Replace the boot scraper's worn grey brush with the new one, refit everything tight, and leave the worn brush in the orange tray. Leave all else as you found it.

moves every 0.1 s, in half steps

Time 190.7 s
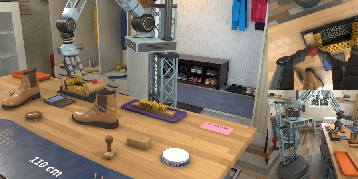C517 R402598657500600500555500417026t500474675i530620661m500522678r470620661e446448726

R499498501500490500500i500492506m500479492r500491507
R499498501500464500500t500513496i500492506m500479492r500492506
R499498501500436500500i500492506r500494505
R500498500500414500500i500492505r500495504
R500500500499402499500i500492505e469510528
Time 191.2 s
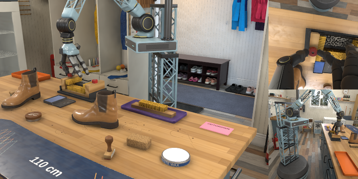C517 R402598657500600501588500453025t500474675i530608670m500522677r470609670e442449730

R500498500499398499500i500493504
R500498500499396499500i500493504
R500498500497396500500
R500500500497398500500i500495502r500499500
R500498500499400499500
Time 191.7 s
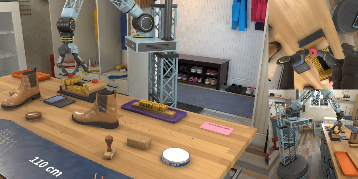C517 R402598657500600500590500544025t500474675i530599675m500522677r470606671e433453738

R500498500500404500500i500497501r500498501
R499496499500416500500i500496502r500495503
R501496499500436500500
R501498499499466499500
R500500500499488499500
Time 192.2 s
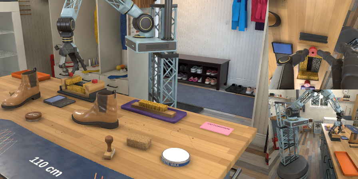C517 R402598657500600500553500585025t500474675i530594677m500522677r470602674e426457744

hold
hold
R500482500
R499466501500502500500
R493460510500506500500
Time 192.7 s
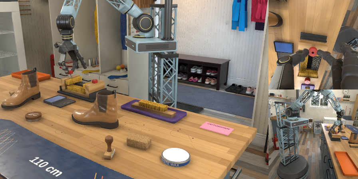C517 R401593658500600500553500585025t500474675i530594677m500522677r470602674e427456746

R484472521500510500500
R465498539500520500500
R449522556500528500500
R441536568500534500500
R437540572500536500500
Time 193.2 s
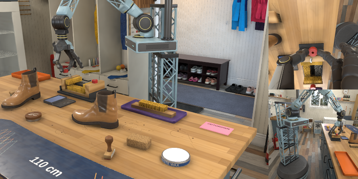C517 R390596670500600500571500571025t500474675i530594677m500522677r470602674e426454752

R436542574500536500500
R436544574500536500500
R434544575500538500500
R434542575500538500500
R434540573500536500500
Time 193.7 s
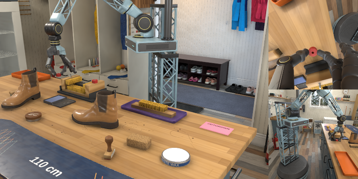C517 R373607690501600499590499543025t500474675i530594677m500522677r470602674e420459760

R438542571501534501500
R452548556501528501500
R466552537500520500500
R483552519500510500500
R495544509
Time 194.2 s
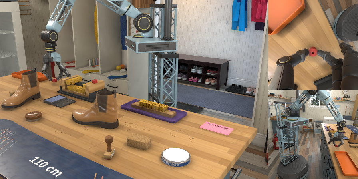C517 R364620701501600500597499526025t500474675i530594677m500522677r470602674e414467763

R501524501
hold
R500500500
hold
Rt500510497m500484495r500499500
R500498500500502500500t500503499m500495499
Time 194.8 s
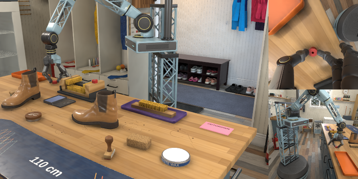C517 R364622701501600500597499526025t500474675i530594677m500522677r470601674e413469762

Rt500499500m500501500r500501500
hold
Rt500499500
Rt500499500m500500499
Rt500497500m500502500r500499500
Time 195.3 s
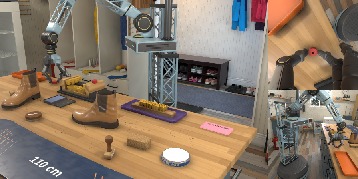C517 R364622701501600500597499525029t500472675i530594677m500524678r470602674e413468762

Rt500492500i500510495m500508500r500507495
Ri500517491m500509500r500510493
Rt500495500i500523486m500506500r500514491
Rt500499500r500514489
Ri500511491r500512490
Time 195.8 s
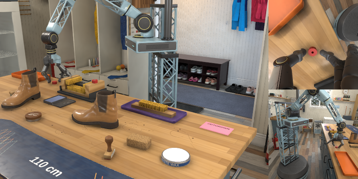C517 R364622701501600500597499525045t500465676i530617664m500532678r470617664e413468762

Ri500507494r500505496
Ri500506495r500507494
R500496500
R500476500
R501454499500504500500r500503497
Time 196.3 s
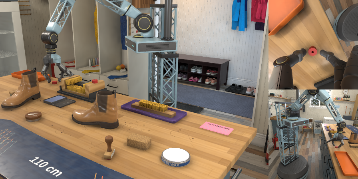C517 R364621701501600500597499525044t500465676i530624657m500532678r470622659e414467762

R510442492500522500500
R519444482500546500500
R531454472501570501500r500504496e549450452
R538460464503586500500r500504496e552452439
R541464461501594499500e554458438
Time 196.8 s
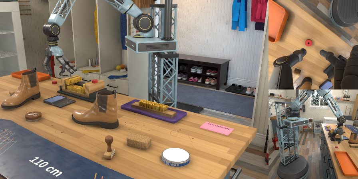C517 R368608696500600499599500487044t500465675i530624658m500532678r470622660e424456755

R541464464501594499500
R539464466501594499500r500503497
R539462463503596500500
R541466464503596500500
R541468464501594501500
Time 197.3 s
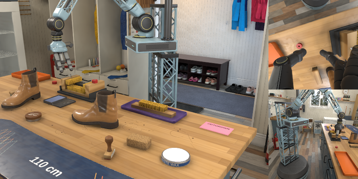C517 R380598686500600500547500412044t500465675i530624658m500532678r470621660e439446741

R541468464500592500500r500503497
R539472463500592500500
R541478461501590499500
R543486461501590499500r500503497
R545490460503592500500
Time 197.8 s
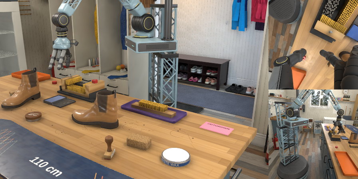C517 R389592677500600499474499403044t500465675i530624658m500532678r470620661e453441729

R545494460501592501500
R545498457501592501500r500503497
R546500458500590500500
R546500458500590500500r500503497
R546500458501592501500r500503497e560506446
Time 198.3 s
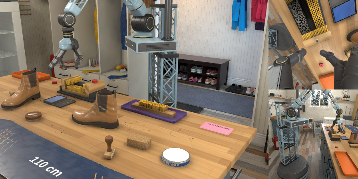C517 R402591665500600500408499462044t500465675i530624658m500532678r470617663e466440716

R545500457503592500500e561508445
R545500457501590501500
R542500460500588500500
R543500461500588500500r500506495
R545500460501588501500
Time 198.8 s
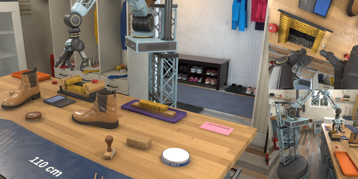C517 R413590654500600500409500542044t500465675i530624658m500532678r470616664e481443704

R546502458501588501500
R545502460501586501500r500505496
R543502461500586500500r500505496
R542502460500588500500r500505496
R543500458501588501500r500504496
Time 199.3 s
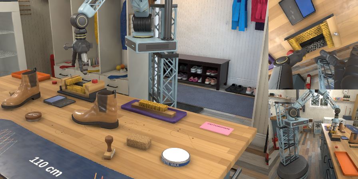C517 R425591643500600500466500594044t500465675i530624658m500532678r470622659e496447694

R545500460501588501500e569528460
R545502460501588501500r500503497
R543502461501588501500r500505496
R542502460500586500500
R542502460500586500500r500502498
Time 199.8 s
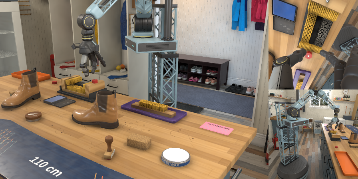C517 R435591633500600501537499593044t500465675i530624658m500532678r470624658e513454685

R538500464500578500500
R530502473501558501500e550530478
R518500484500536500500e540526482
R508500494500516500500
hold
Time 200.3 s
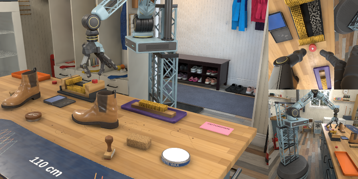C517 R443591625500600500580500561044t500465675i530624658m500532678r470625657e525461680

hold
hold
hold
R499518499e508520485
R500534497e516538474
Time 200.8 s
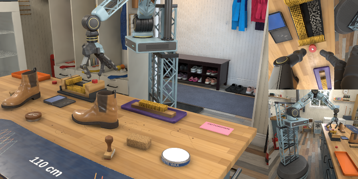C517 R443593625501600500579499561044t500465675i530624658m500532678r470625657e525462679

R500542497e513538474
R500534500
R500518503
R499506501
R500500500
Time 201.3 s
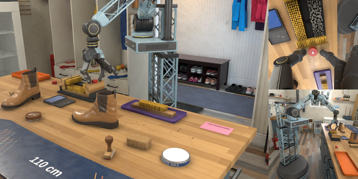C517 R443599625500600500579500561044t500465675i530624658m500532678r470625657e526468675

hold
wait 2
Rt500503500m500497500
Rt500504500m500496500
Rt500504500m500496500
Rt500504500m500496500
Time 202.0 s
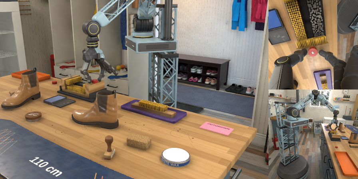C517 R443599625500600500579500561039t500468675i530624658m500530678r470625657e526468675

Rt500504500m500496500
Rt500504500m500496500
Rt500504500m500496500
Rt500504500m500496500
Rt500499500m500496500
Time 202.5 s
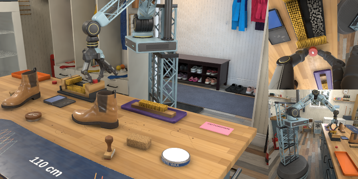C517 R443599625500600500579500561028t500472676i530624658m500524678r470625657e526468675

Rt500503499m500494498r500499501
Rt500512496i500497503m500483493r500494505
Rt500520493i500493506m500473488r500493506
R500498500500486500500t500521492i500490508m500471487r500492506
R500498500500460500500i500492507m500471487r500492506
R501498501499432499500i500492506r500492506
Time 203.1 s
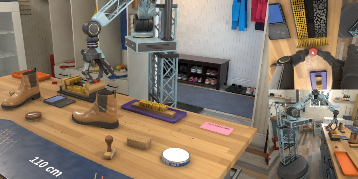C517 R443600625500600500567500575025t500474675i530615666m500522677r470614665e525467675

R501498501499414499500i500493505r500492505
R501498501499406499500r500492505
R501498501499404499500r500492505e467474519
R501496501499402499500r500492505
R503498500499400499500r500492505
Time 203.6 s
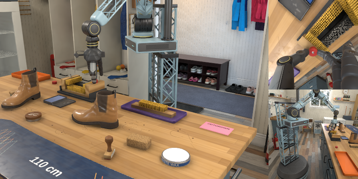C517 R443600625500600501487500599025t500474675i530606672m500522677r470602673e516460680

R504498501499400499500
R504496501499400499500
R504496501499400499500
R503498503499400499500
R503496503499398499500e461482522
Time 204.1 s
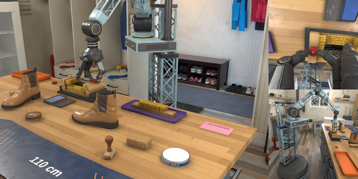C517 R443600625499600500414499551025t500474675i530606672m500522677r470598675e504454686

R503496503499396499500
R504496504500396497500
R504496504500396497500
R504496504500396497500
R504496504499396499500
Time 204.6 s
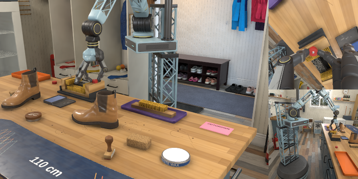C517 R443600625499600500408499460025t500475675i530606672m500523677r470598676e493450692

R503496503499396499500
R502496504500396497500
R502496504500396497500
R502496504500396497500e457494523
R502496504500396497500
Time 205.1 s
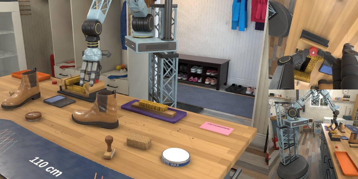C517 R443600625499600499479499402025t500475675i530606672m500523677r470598676e481448698

R502496504501396499500
R502496504500396500500
R502496504499396499500
R502494504500396497500
R500494503501396499500
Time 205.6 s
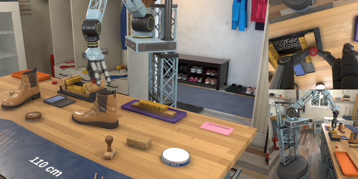C517 R443600625500600499559499420025t500475675i530606672m500523677r470598676e469449704

R501494501500396500500
R501494501500396500500
R500494503499396499500e457510521
R501494501499396499500
R501494501499396499500
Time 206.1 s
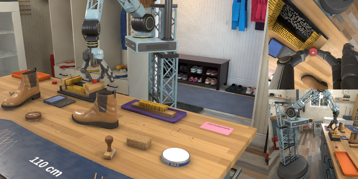C517 R443600625500600500600500501025t500475675i530606672m500522677r470598676e457452709

R501494501500396500500
R501494501500398500500
R501494501499400499500
R501492501499400499500
R501492501499402499500
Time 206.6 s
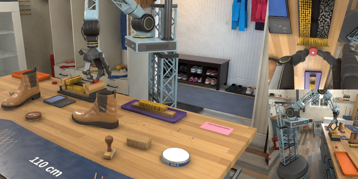C517 R443600625500600500552500586025t500475675i530606672m500522677r470598676e445457714

R501492501500410500500
R501492501500420500500
R501492501500446500500e471516517
R501492501499476499500
hold
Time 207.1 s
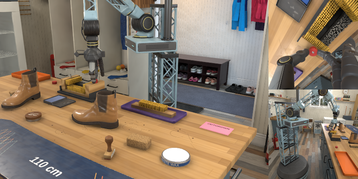C517 R443600625500600500505500600025t500475675i530606672m500522677r470598676e436462718

hold
R501498501500500500500
hold
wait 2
R501494501500504500500t500515494i500502499m500475490
R501492501500508500500t500506498i500501500m500490497
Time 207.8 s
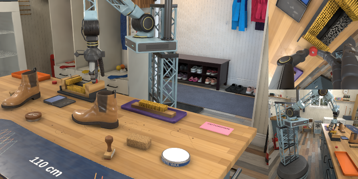C517 R443600625500600501506499600025t500475675i530606672m500522677r470598676e436462718

R501492501500510500500t500499500m500501500
R501492501500512500500
R501494501500520500500
R499500501500534500500t500499500m500500499
R499502501500560500500t500497500m500502500
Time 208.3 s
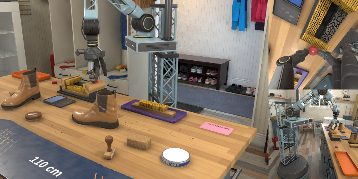C517 R443599625501600500528500596029t500473675i530605672m500524677r470598676e439460718

R500502500500584500500t500495500m500505500
R501500501501598501500t500495500m500505500
R501500501501602501500t500498500i500507495r500509495
R500500500501600501500t500499500r500515491
R499500501500600500500i500514490r500519487
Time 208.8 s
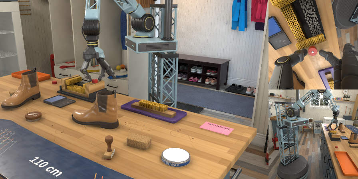C517 R443599625500600500592500540038t500468675i530608670m500530677r470609669e449455713

R499500501500600500500i500511491m500501501r500516488
R500498503501602501500r500512491
R501500501501604501500t500499500i500505496r500507494
R500500500501604501500i500506495r500504497
R500500500501604501500i500506496r500502498
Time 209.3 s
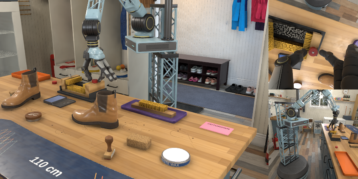C517 R443599625500600499586500449040t500468675i530615665m500531678r470624657e460450708

R501500501501604501500i500505496e553488475
R501500501500606500500i500505496
R500498500500606500500i500506494
R499500501501604501500
R500500500501604501500i500504496
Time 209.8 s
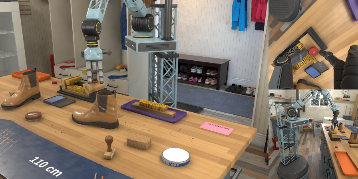C517 R443599625500600500508500400040t500467675i530620661m500531678r470624657e473448702

R503500500501604501500i500503497
R501500501501604501500i500503497
R501500501501604501500e553502475
R500500500501604501500i500503497
R500500500501604501500i500503497
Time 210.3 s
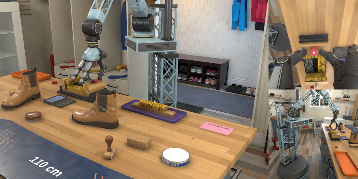C517 R443599625500600500430500429040t500467675i530618663m500531678r470624657e485448696

R499500501501604501500i500503497
R500500500501604501500i500503497
R500500500500604503500i500505496
R500500500500604503500
R500500503501604501500i500506495e551514476
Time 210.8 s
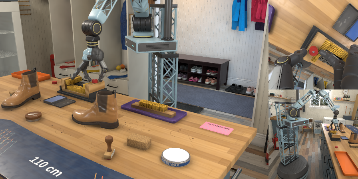C517 R443599625500600500401500515040t500467675i530619662m500531678r470624657e496451690

R500500500501604501500i500505496
R500502500501602501500i500504496
R500500500501602501500
R499500501501600501500
R500500500501600501500
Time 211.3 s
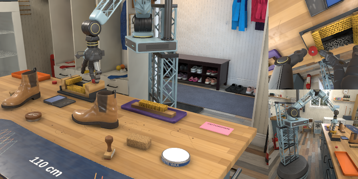C517 R443599625500600501462500592040t500467675i530624657m500531678r470624657e508455684

R500502500501600501500
R499502501501600501500e548526476
R500500500500598503500
R501500501501596501500
R499500501501594501500
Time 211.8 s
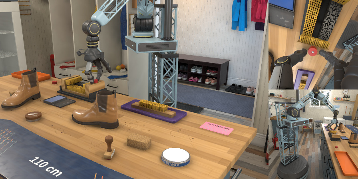C517 R443599625501600500548499588040t500467675i530625657m500531678r470624657e519462678

R499500501501586501500
R500500500501570501500
R500500500500540500500
R497500500500514500500
R499500501500502500500
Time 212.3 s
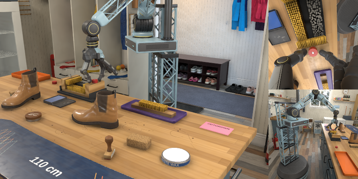C517 R443599625501600500580499560040t500467675i530625657m500531678r470624657e524466676

hold
Rt500501501m500498500
Rt500504501m500495500
Rm500495500
Rt500506500m500495500
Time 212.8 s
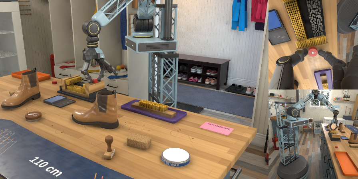C517 R443599625500600500580500560033t500470676i530625657m500526678r470624657e524466676

Rt500506500m500495500
Rt500501500m500495500
Rt500502499m500498499
Rt500507497i500497503m500490496r500497503
Rt500513495i500493506m500483493r500493506
Rt500516494i500493506m500478491r500493506
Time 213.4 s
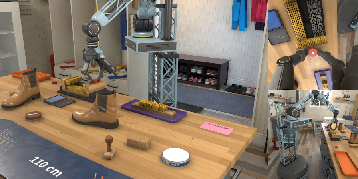C517 R443599625500600500580500560027t500473676i530622659m500523678r470622659e524466676

R501498501500496500500i500492506m500479492r500492506
R500498503500472500500t500515495i500492506r500492506e496494504
R500498503499444499500i500492506r500492506
R500496503499422499500i500492505r500492505
R500496503499410499500i500492505r500492505
